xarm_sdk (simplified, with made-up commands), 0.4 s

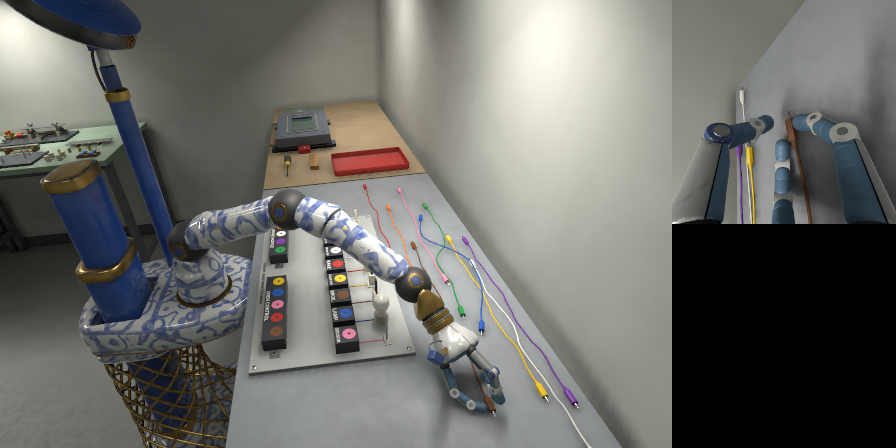R 694 -493 19, 40 -74 -54, -26 48 -84, 27, tips 0 -22 146, 19 9 146, -19 9 146. Base. Camera 412 -934 702, 4 85 -52, 99 -9 -7
arm.set_servo_cartesian([694.0, -493.1, 19.0, -123.0, -0.1, -151.1])
arm.set_gripper_position(160)
arm.move_thumb(0.0, -22.0, 146.4)
arm.move_index(19.2, 9.0, 146.3)
arm.move_middle(-19.0, 8.9, 146.2)
base.move(0.0, 0.0, 0.0)

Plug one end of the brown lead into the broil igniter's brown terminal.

arm.set_servo_cartesian([694.2, -493.2, 13.4, -123.1, -0.2, -151.1])
arm.set_gripper_position(149)
arm.move_index(13.7, 8.8, 146.9)
arm.move_middle(-13.8, 8.9, 146.8)
base.move(-0.2, -0.1, 0.0)
